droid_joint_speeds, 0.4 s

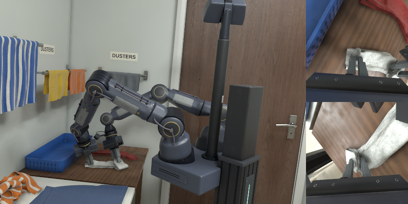R joints -35 88 5 46 -5 79 -48, 412 186 34, -44 -2 -90, 90 4 -44, 18. L joints 39 51 20 91 -12 35 -47, 502 289 21, 14 -42 -90, -50 -81 30, 6. Torso joints 539. Base. Camera -678 1130 552, 67 -73 -13, -73 -68 8

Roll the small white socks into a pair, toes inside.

[-0.13, -0.19, -0.13, 0.35, -0.15, -0.51, 0.12, 0.84, 0.00, 0.00, 0.00, 0.00, 0.00, 0.00, 0.00, 0.93, 0.000, 0.000, 0.000, 0.000]
